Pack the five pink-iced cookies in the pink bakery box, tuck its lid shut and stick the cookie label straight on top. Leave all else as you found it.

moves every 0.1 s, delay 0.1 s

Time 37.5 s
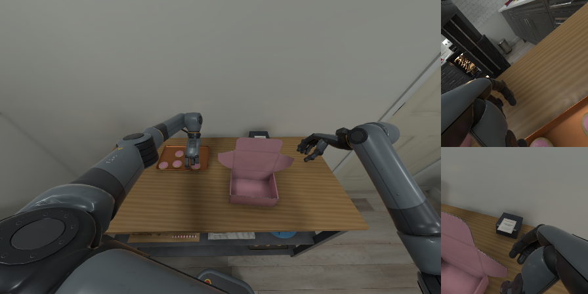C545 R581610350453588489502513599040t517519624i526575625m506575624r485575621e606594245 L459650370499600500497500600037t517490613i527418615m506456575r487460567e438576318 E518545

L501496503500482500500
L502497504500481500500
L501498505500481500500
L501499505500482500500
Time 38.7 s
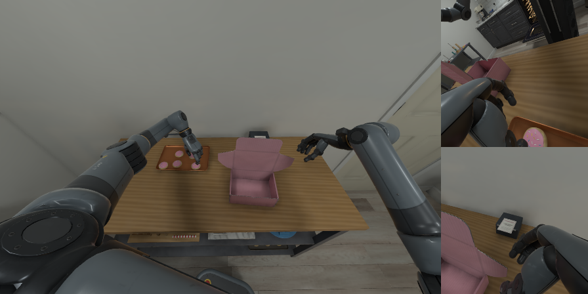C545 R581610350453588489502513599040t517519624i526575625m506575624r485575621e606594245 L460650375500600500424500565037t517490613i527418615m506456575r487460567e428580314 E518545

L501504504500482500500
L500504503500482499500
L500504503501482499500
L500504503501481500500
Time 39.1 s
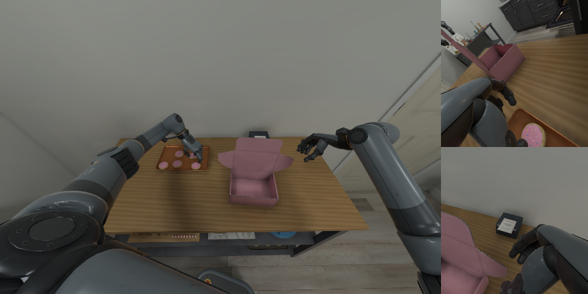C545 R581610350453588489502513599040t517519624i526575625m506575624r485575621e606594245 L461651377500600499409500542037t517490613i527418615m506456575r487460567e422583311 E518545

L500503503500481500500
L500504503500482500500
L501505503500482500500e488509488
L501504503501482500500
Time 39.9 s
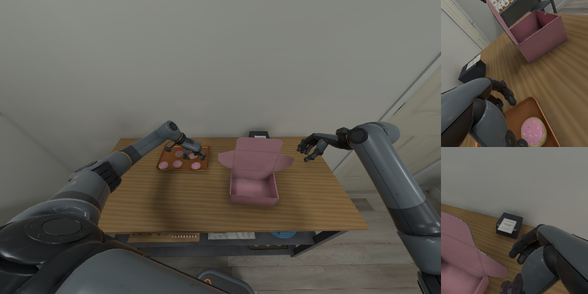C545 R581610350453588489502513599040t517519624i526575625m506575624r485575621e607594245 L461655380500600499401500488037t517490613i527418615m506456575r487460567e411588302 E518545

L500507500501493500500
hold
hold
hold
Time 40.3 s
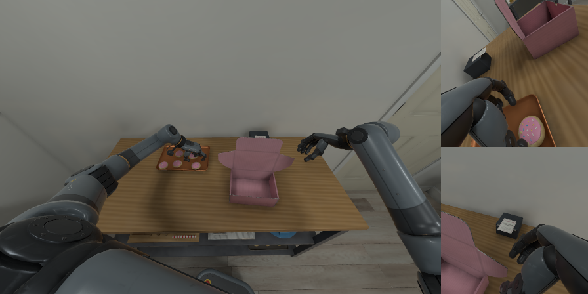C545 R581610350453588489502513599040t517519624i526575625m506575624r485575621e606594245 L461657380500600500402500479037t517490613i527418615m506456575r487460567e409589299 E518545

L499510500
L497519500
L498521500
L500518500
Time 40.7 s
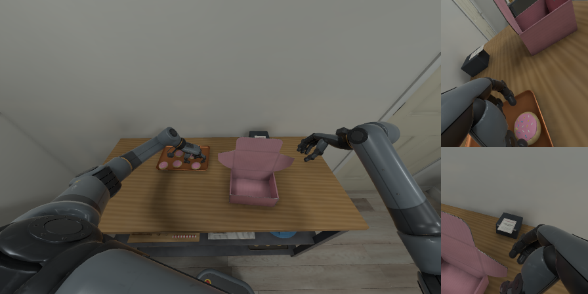C545 R581610350453588489502513599040t517519624i526575625m506575624r485575621e606594245 L460662380500600500402500480037t517490613i527418615m506456575r487460567e411591299 E518545

L500514500
L500511499
L500509499
L500508500
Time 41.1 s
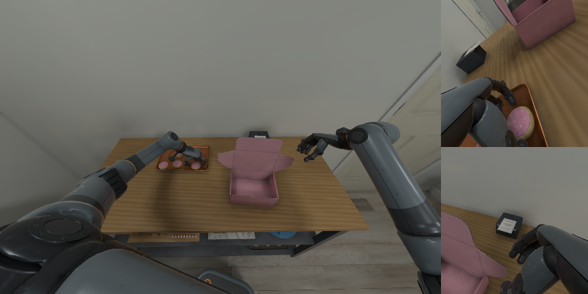C545 R581610350453588489502513599040t517519624i526575625m506575624r485575621e606594245 L460668380500600500402500480037t517490613i527418615m506456575r487460567e414593300 E518545

hold
hold
hold
Lt499499501
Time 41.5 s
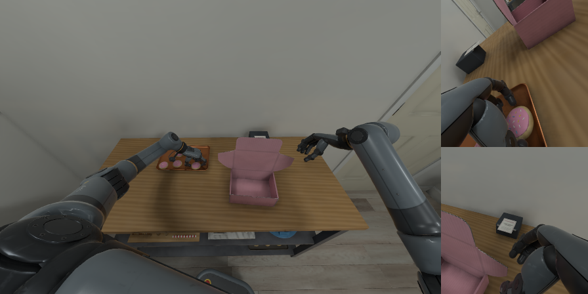C545 R581610350453588490502513599040t517519624i526575625m506575624r485575621e606594245 L460669381500600500402501480037t518491613i527418614m506456575r487460567e415594301 E518545

Lt500496496i500503496
L499506500t500494495i500505495
L500506500
L500504500t500495497i500505498
L500503499t500499500i500501500
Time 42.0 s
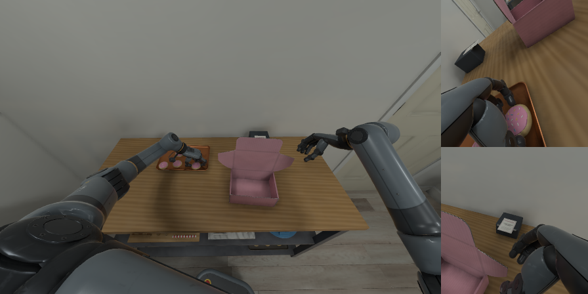C545 R581610350453588489502513599040t517519624i526575625m506575624r485575621e606594245 L460670380500600500402500480030t518486609i527422610m506456575r487460567e415594300 E518545

L499503499t500498501i500503500m500500499r500500499
Lt500497501i500504500m500500497r500500497
Lt500497500
Li500504499m500500497r500500497
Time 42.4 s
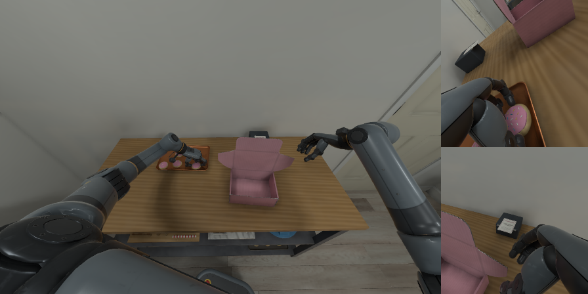C545 R581610350453588489502513599040t517519624i526575625m506575624r485575621e606594245 L460670380500600500402501480029t517485609i527422609m506456574r487460565e416594300 E518545

L499500500m500500497r500500497
L499497500
L500493500m500500497r500499498
L500488500t501495499i500504499r500499498
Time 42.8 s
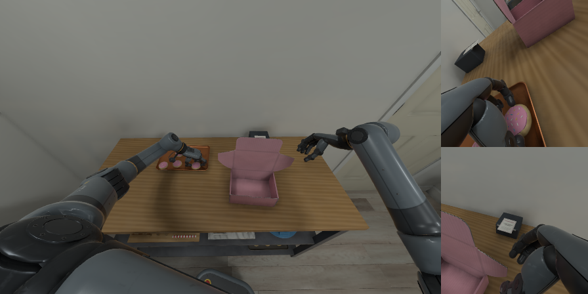C545 R581610350453588489502513599040t517519624i526575625m506575624r485575621e606594245 L460670380500600500402500480029t517485609i527423609m506456570r487460562e415594300 E518545

L500483500
L500482499t501494498i500506498m500500497r500499498
L500488500t501493498r500499498
L500496500m500500497r500499498
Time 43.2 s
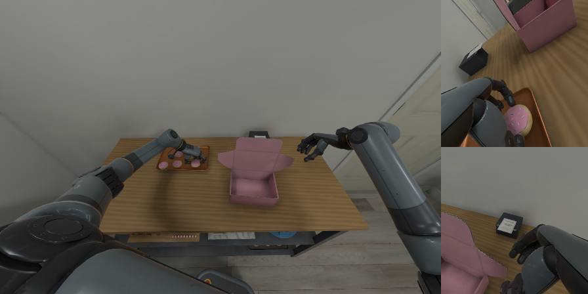C545 R581610350453588489502513599040t517519624i526575625m506575624r485575621e606594245 L460663380500600500402500479029t517485609i527423609m506456567r487458560e411591299 E518545

Lt501494499m500499498r500499498
hold
hold
Le498494503
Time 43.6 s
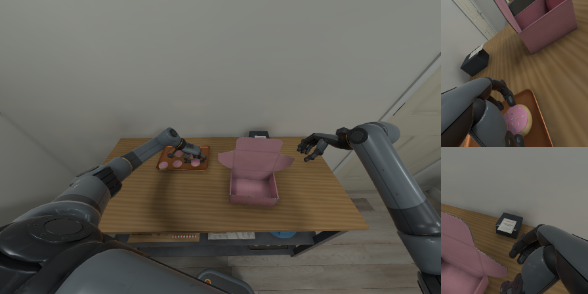C545 R581610350453588489502513599040t517519624i526575625m506575624r485575621e606594245 L460662380500600500402500480029t517485608i527422609m506455564r486457557e411591299 E518545

Le495486506
Le494483508
Le495483508
Le496483508
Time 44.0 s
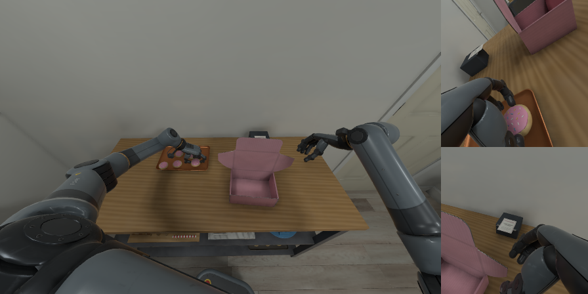C545 R581610350453588489502513599040t517519624i526575625m506575624r485575621e606594245 L460662380500600500402500480029t517485608i527422609m506455564r486457557e409586301 E518545

L500499500e497483508
Le498483508
Le499483508
Le501484509
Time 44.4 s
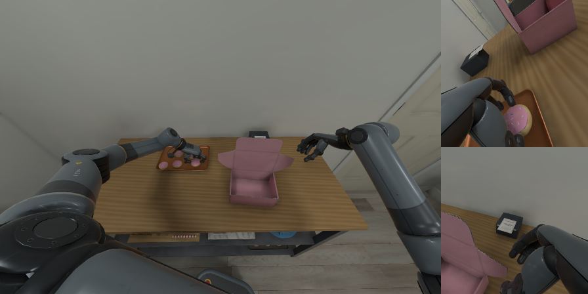C545 R581610350453588489502513599040t517519624i526575625m506575624r485575621e606594245 L460662380500600500402500480029t517485608i527422609m506455564r486457557e408579305 E518545

Le502483509
Le502483508
Le503484508
L500499500e504484508
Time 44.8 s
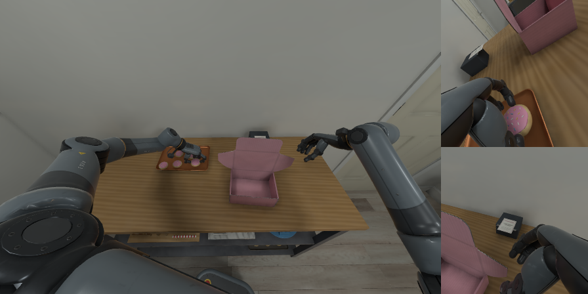C545 R581610350453588489502513599040t517519624i526575625m506575624r485575621e606594245 L460662380500600500402500480029t517485608i527422609m506455564r486457557e409571308 E518545

Le505484508
Le506484507
Le507485507
Le508485507
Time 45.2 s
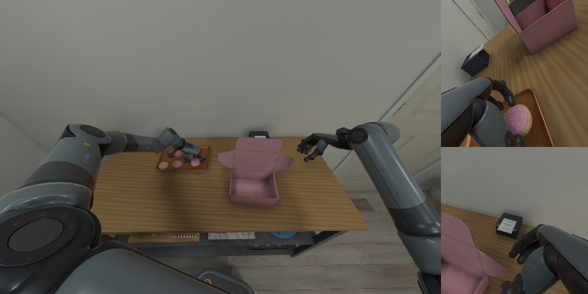C545 R581610350453588489502513599040t517519624i526575625m506575624r485575621e606594245 L460662380500600500402500479029t517485608i527422609m506455564r486457557e411565312 E518545

L500500500e509485507
Le510487508
Le511486507
L501498499e511485507
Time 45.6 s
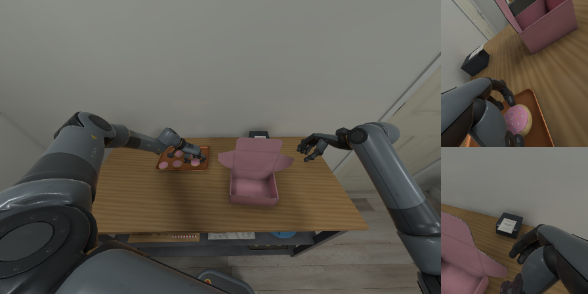C545 R581610350453588489502513599040t517519624i526575625m506575624r485575621e606594245 L460662380500600500402500479029t517485608i527422609m506455564r486457557e414558315 E518545

L502490495500499501500e501482502
L505483489500497501500e492476498
L510479482500494500500
L515480473500493500500
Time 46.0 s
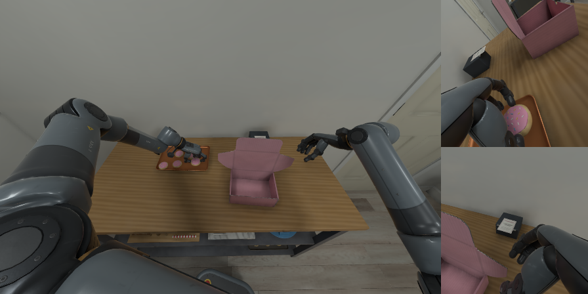C545 R581610350453588489502513599040t517519624i526575625m506575624r485575621e606594245 L462658377500600500403500476029t517485608i527422609m506455564r486457557e415550316 E518545

L520478466500492500500
L523476461500491500500
L527475460500490500500
L531477460500489499500
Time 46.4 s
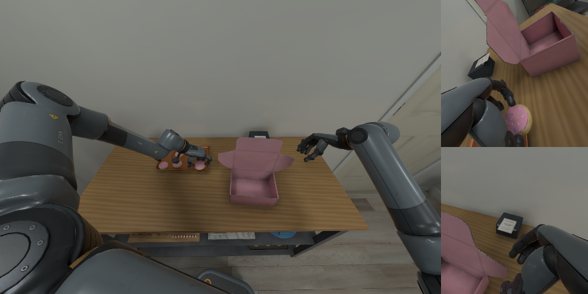C545 R581610350453588489502513599040t517519624i526575625m506575624r485575621e606594245 L471648362499600500407500464029t517485608i527422609m506455564r486457557e407539310 E518545

L536481462499489499500
L540484466499490500500
L546490473500490500500
L550496479500489500500
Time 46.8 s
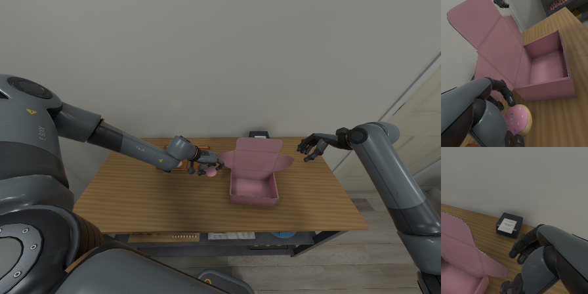C545 R581610350453588489502513599040t517519624i526575625m506575624r485575621e607594245 L488640347500600500414500449029t517485608i527422609m506455564r486457557e404535307 E518545

L553500484500489500500
L555501488500490500500t502494499m500500499e537514524
L555504492500490500500e546513524
L555504496501489500500e549514521
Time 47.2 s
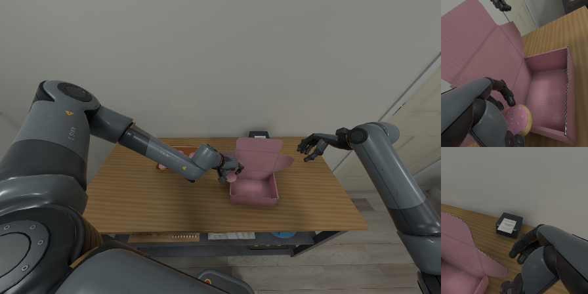C545 R581610350453588489502513599040t517519624i526575625m506575624r485575621e607594245 L511640341500600499423499436029t517485608i527422609m506455564r486457557e415540315 E518545

L553505498501490499500e548515516
L550505500501491499500
L542504501501492500500
L534504501500493500500
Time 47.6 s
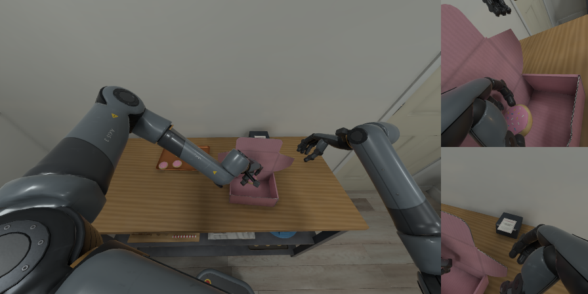C545 R581610350453588489502513599040t517519624i526575625m506575624r485575621e606594245 L533642341500600499434500425030t518485609i527422609m506455563r486457557e436546323 E518545

L526506501500495500500
L519507501501496499500
L510504500501498499500
hold
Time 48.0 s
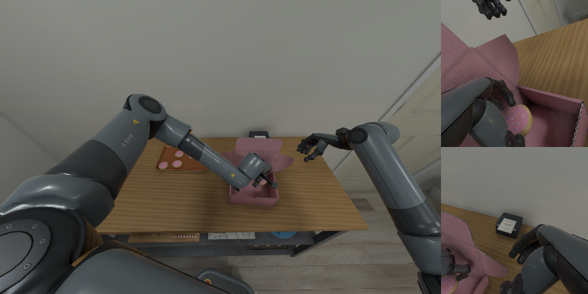C545 R581610350453588489502513599040t517519624i526575625m506575624r485575621e606594245 L543645341500600500440500420030t518485609i527422609m506455563r486457557e448551324 E518545

hold
hold
L500513498e504507499
L500527497e508517499
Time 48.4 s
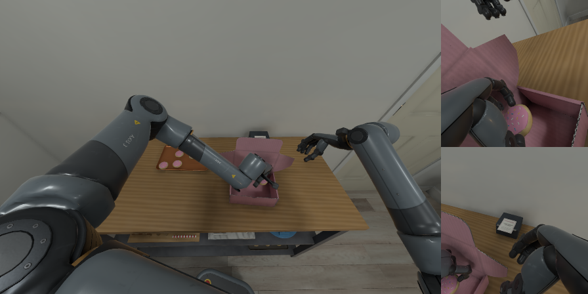C545 R581610350453588489502513599040t517519624i526575625m506575624r485575621e607594245 L543645341500600500440500420030t518485609i527422609m506455563r486457557e449552324 E518545

L500535497
L499536498
L500532499
L499530499e505523494
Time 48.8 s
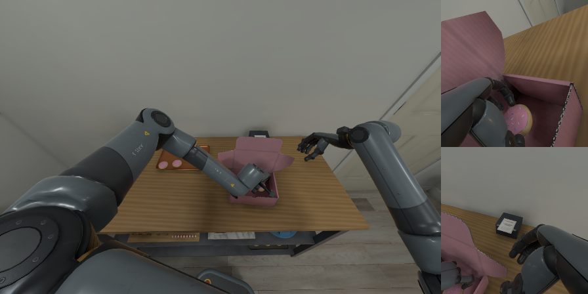C545 R581609350453588489502513599040t517519624i526575625m506575624r485575621e606594245 L543659340500600500440500420030t518485609i527422609m506455563r486457557e451560323 E518545

L499524499e506516495
L500519499
L500514499
L500510500
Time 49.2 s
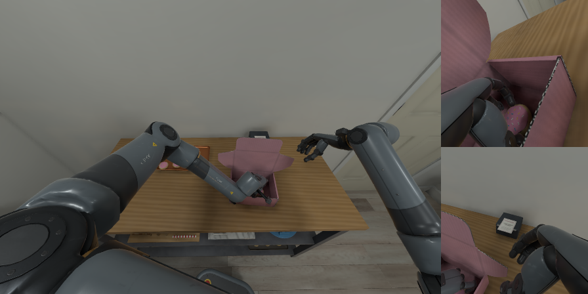C545 R581611350453588489502513599040t517519624i526575625m506575624r485575621e606594245 L543670340500600500440500420030t518485609i527422609m506455563r486457557e454569321 E518545

hold
L499505500
hold
hold
L499502500t501497500i500503500
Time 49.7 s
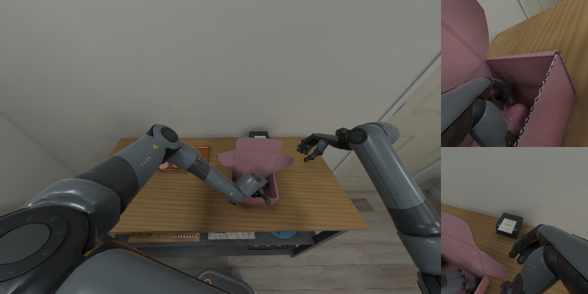C545 R581610350453588489502513599040t517519624i526575625m506575624r485575621e607594245 L544671340501600500439500420030t518485608i527422609m506455563r486457557e454571321 E518545

L499500500t500500501i500501500
L500498500t500501500i500499501
L500496500t500502501i500498503
L499494500t500503502i500497504
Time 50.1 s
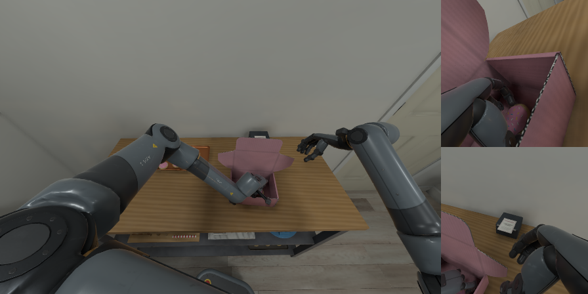C545 R581611350453588489502513599040t517519624i526575625m506575624r485575621e606594245 L543671340500600500439500420031t518485608i527422609m506455563r486457557e454571320 E518545

L499491500t500504504i500497505m500500502r500501501
L500484500m500501506r500501505
L501475501t499502503i500499502m500502507r500503507e497481505
L500467500m500501507r500502507e496474506
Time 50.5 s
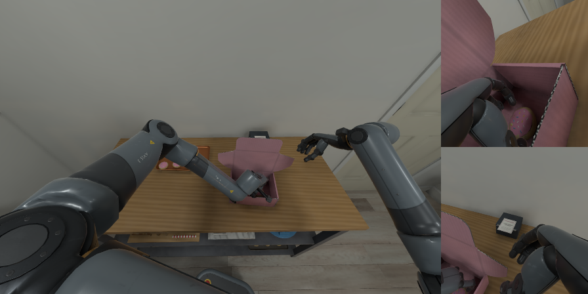C545 R581610350453588489502513599040t517519624i526575625m506575624r485575621e606594245 L543665340500600500439500420036t518490612i527418615m506456567r487458560e453568321 E518545

L497464500m500500506r500501505e495470506
L487464500e484469505
L473467500
L458476500m500500501r500500501
